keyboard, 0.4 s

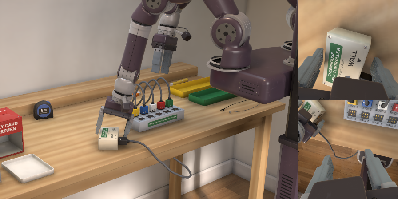R 52 480 1702, -15 97 -21, 50 25 83, 58. L -113 679 1584, -25 97 -3, 97 25 2, 86. Camera 715, 1 33 94, 100 -3 0

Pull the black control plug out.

R> a27 f45 s35 k3 q7 j5 x14 L> a14 r1 w1 i5 e1 l7
